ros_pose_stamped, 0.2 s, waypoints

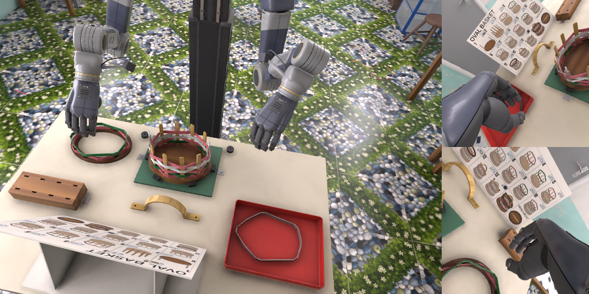R 462 -235 172, 5 -17 -98, 98 21 1, 17, tips 15 31 124, 21 63 125, 4 63 125, -13 64 121, -27 66 109. L 435 237 218, 0 0 -100, -86 51 0, 18, tips 15 -31 124, 21 -63 125, 4 -63 125, -13 -64 122, -28 -65 110. Base. Camera 977 170 813, -63 -5 -77, -16 98 7
right_pose: {position: {x: 0.4620, y: -0.2347, z: 0.1717}, orientation: {x: 0.627, y: 0.774, z: -0.052, w: 0.073}}
right_gripper: {position: 0.0170}
right_thumb: {thumb_x: 0.0149, thumb_y: 0.0310, thumb_z: 0.1240}
right_index: {index_x: 0.0212, index_y: 0.0628, index_z: 0.1252}
right_middle: {middle_x: 0.0040, middle_y: 0.0632, middle_z: 0.1249}
right_ring: {ring_x: -0.0129, ring_y: 0.0640, ring_z: 0.1213}
right_little: {little_x: -0.0274, little_y: 0.0657, little_z: 0.1093}
left_pose: {position: {x: 0.4349, y: 0.2366, z: 0.2176}, orientation: {x: 0.493, y: -0.870, z: 0.001, w: 0.001}}
left_gripper: {position: 0.0178}
left_thumb: {thumb_x: 0.0150, thumb_y: -0.0305, thumb_z: 0.1241}
left_index: {index_x: 0.0205, index_y: -0.0632, index_z: 0.1254}
left_middle: {middle_x: 0.0036, middle_y: -0.0634, middle_z: 0.1253}
left_ring: {ring_x: -0.0128, ring_y: -0.0638, ring_z: 0.1220}
left_little: {little_x: -0.0278, little_y: -0.0653, little_z: 0.1096}
base: {forward: 0.0000, left: 0.0000, turn_left: 0.000}

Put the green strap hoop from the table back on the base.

right_pose: {position: {x: 0.4599, y: -0.2686, z: 0.1491}, orientation: {x: 0.600, y: 0.795, z: -0.052, w: 0.070}}
right_gripper: {position: 0.0172}
right_thumb: {thumb_x: 0.0148, thumb_y: 0.0309, thumb_z: 0.1241}
right_index: {index_x: 0.0209, index_y: 0.0626, index_z: 0.1252}
right_middle: {middle_x: 0.0040, middle_y: 0.0633, middle_z: 0.1249}
right_ring: {ring_x: -0.0129, ring_y: 0.0641, ring_z: 0.1213}
right_little: {little_x: -0.0276, little_y: 0.0657, little_z: 0.1093}
left_pose: {position: {x: 0.4350, y: 0.2367, z: 0.2176}, orientation: {x: 0.493, y: -0.870, z: 0.001, w: 0.001}}
left_gripper: {position: 0.0174}
left_thumb: {thumb_x: 0.0149, thumb_y: -0.0304, thumb_z: 0.1241}
left_ring: {ring_x: -0.0128, ring_y: -0.0637, ring_z: 0.1220}
left_little: {little_x: -0.0278, little_y: -0.0653, little_z: 0.1095}
